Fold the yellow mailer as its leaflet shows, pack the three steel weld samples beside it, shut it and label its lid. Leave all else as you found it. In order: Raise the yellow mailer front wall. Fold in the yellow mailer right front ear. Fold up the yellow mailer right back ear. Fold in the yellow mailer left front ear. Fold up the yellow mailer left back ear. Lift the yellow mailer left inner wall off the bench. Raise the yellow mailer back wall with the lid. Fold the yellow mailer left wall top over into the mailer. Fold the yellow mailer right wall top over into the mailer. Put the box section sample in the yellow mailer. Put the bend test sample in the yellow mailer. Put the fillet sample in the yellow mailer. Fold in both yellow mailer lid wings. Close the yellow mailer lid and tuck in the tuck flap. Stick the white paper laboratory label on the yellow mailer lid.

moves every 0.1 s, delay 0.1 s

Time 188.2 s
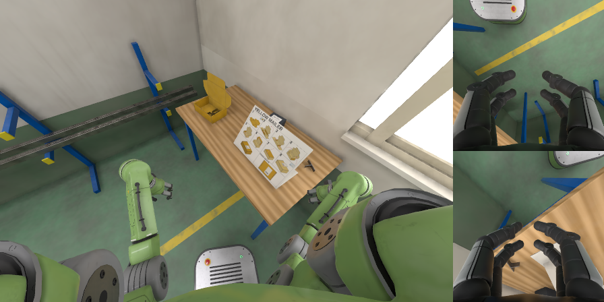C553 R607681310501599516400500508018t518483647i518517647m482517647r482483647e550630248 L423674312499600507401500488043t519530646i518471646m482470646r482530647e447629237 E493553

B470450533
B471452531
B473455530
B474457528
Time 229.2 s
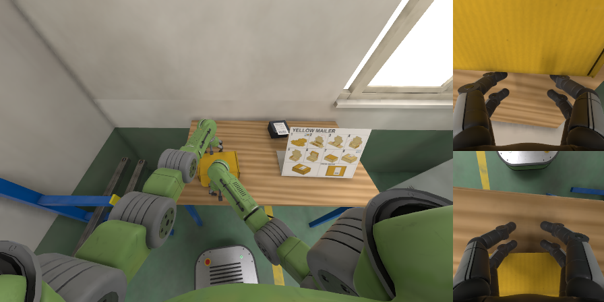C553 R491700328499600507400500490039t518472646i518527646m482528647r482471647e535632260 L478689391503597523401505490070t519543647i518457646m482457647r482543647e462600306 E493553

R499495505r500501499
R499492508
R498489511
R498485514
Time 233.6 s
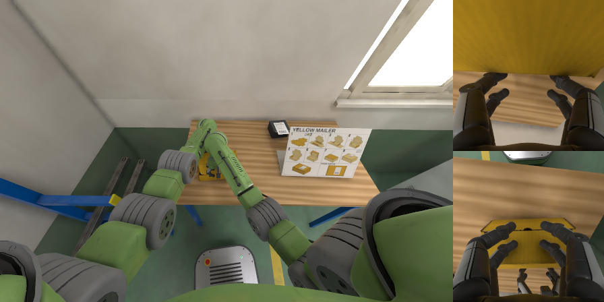C553 R489675343499600507401500490039t518472646i518527646m482527647r482472647e529622273 L478689391503597523401505490070t518543647i518457647m482457647r482543647e462601305 E493553

R500509505 L500499497
R500507501r500499500 Li500500499
R500508498r500499500
R500510497
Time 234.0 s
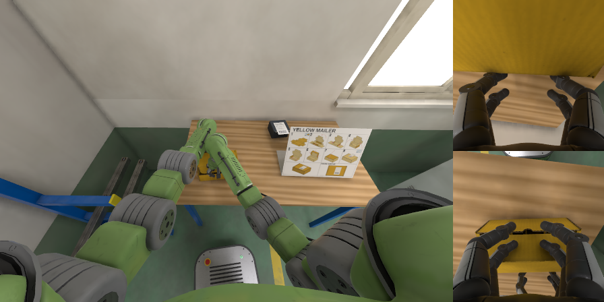C553 R489679344499600507401500490039t518472646i518527646m482528646r482473646e529623274 L478688391503597523401505490070t518543647i518457646m482457647r482543647e462601305 E493553

R501511496
R501510496 Lt501500499
R500507497
R500498495
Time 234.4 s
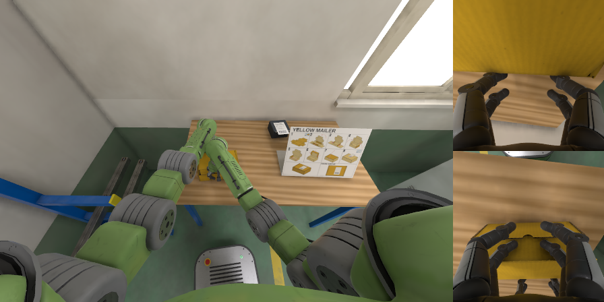C553 R489683343499600507401500490039t518472646i518527646m482528646r482473646e529625272 L478688391503597523401505490069t519543646i518457646m482457647r482543647e462601305 E493553

R501483488 Li500499500
R501469487 L497496498t500501500
R500460496 L489487503i500499501e494499502
R498463512 L479477505e489502499
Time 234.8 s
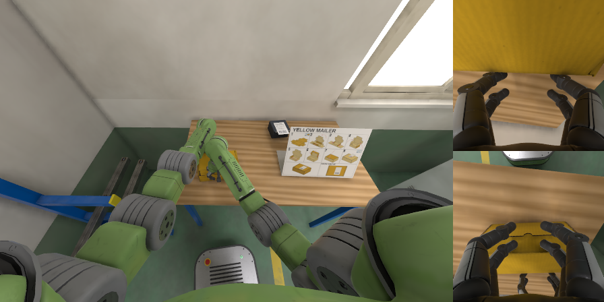C553 R489674339499600507400500490039t518472646i518527646m482528647r482472646e530624269 L477688391503597523401505490071t519543646i518457646m482457647r482543647e462601305 E493553

R496479529 L468468501t500500501
R496498534 L460464496i500501500
R498515520 L456464492
R499524504 L457466490t500495500i500504500m500504500r500495500
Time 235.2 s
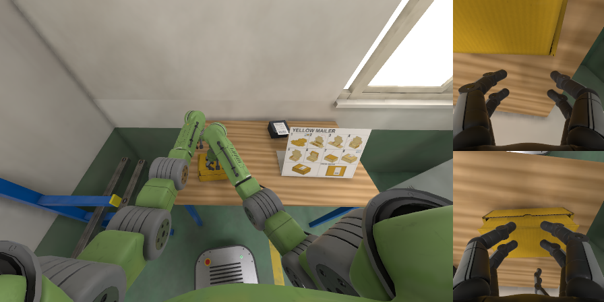C553 R488669351499600506400500490039t518472646i518527646m482528647r482472646e527618279 L463675392503597523401505490071t519543647i518456647m482457647r482543647e456604301 E493553

R501529493 L463473484498500500500i500505500m500505500
R502527491 L469480476496500499500t500492500i500509500m500509500r500491500
R502525491 L473485466495500499500t500495500i500505500m500505500r500495500
R501522494 L476488458495500499500t500492500i500508500m500508500r500492500
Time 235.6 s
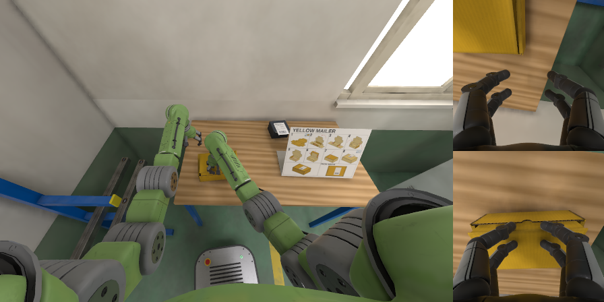C553 R488682349499600507400500490039t518472646i518527646m482528646r482472646e527623278 L447664383504598520401506490056t519536647i518464647m482464647r482536647e447607293 E493553

R501517496 L480492450495500499500i500510500m500505500r500495500
R501511498 L485496453496500499500t500495500i500505500m500505500r500495500
R501505498 L492498472t500495500i500506500m500505500r500495500
R501503498 Lt500495500m500505500r500495500
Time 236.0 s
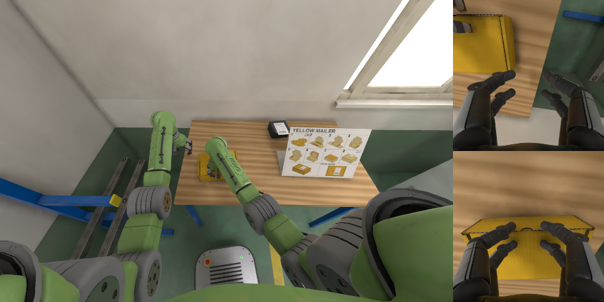C553 R489686349499600507400500490039t518472646i518527646m482528646r482472646e528625278 L440662366506598516401507490043t519529647i518471647m482470647r482530647e444612280 E493553

Lt500495499i500509498m500508499r500493499
Rm500500501 Lt500499500i500502500m500501500r500499500
Lm500501500r500499500
Rr500500501 Lr500501500
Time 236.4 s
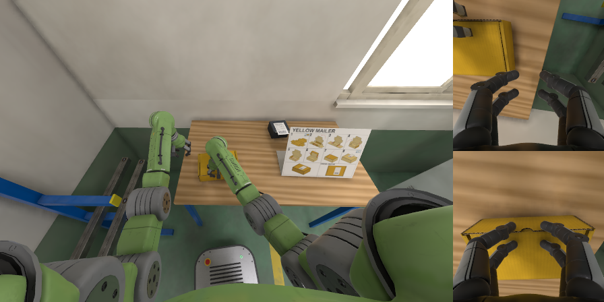C553 R488686349499600508400500490039t518472646i518527646m482528646r482472646e528625277 L440662366506599515401507490035t519526647i518475647m482474647r482526646e444611281 E493553

hold
Li500499500
hold
Rm500501501
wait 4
L501501501
Rr500501501
hold
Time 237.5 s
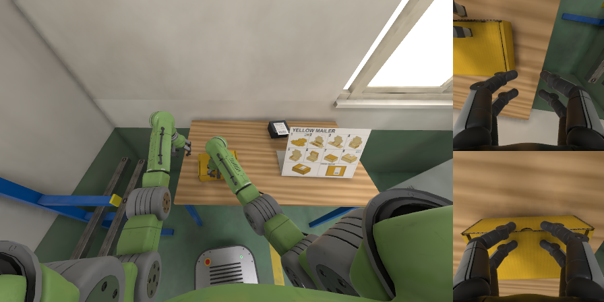C553 R489686349499600508400500490039t518472646i518527646m482528647r482472647e528625277 L440663367506599515401507490036t519526647i518474647m482474647r482526646e444611281 E493553

hold
R501487499m500499500r500502500 L501492511501514506500t500503500i500497500m500496500r500503500
R500472499t500504499i500494499m500493498r500507498 L501486522503528512500
R500466500t500508498i500489497m500487496r500512496 L501486526504534515500m500497500
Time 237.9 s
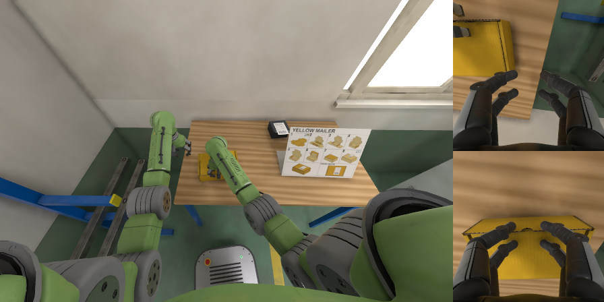C553 R489682349499600507400500490039t518472646i518527646m482528647r482473647e528623277 L441661370502599516400502503039t519528647i518473647m482473647r482527646e445610285 E493553

R502472498t500510498i500486497m500486496r500514496 L502492524503534516500
R505478498500500501500t500498501i500503501m500504501r500496501 L502498523502534517500
R509482498501500501500 L502503523502534517500
R514485499501500502500 L501510523501533517500
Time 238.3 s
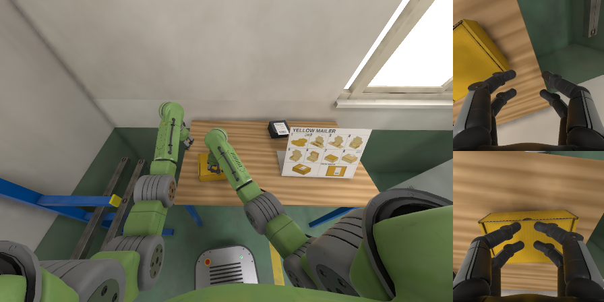C553 R490672348498600508400499490026t518478646i518520645m482519645r482481645e529620276 L440659380489597521416480550042t519529647i518471647m482471647r482529646e449609291 E493553

R519485499501499502500i500504501m500504501 L501514522501531516500
R525487499501499502500 L501510513501520511500
R530488499 L501504504501508505500
R535490498501500501500
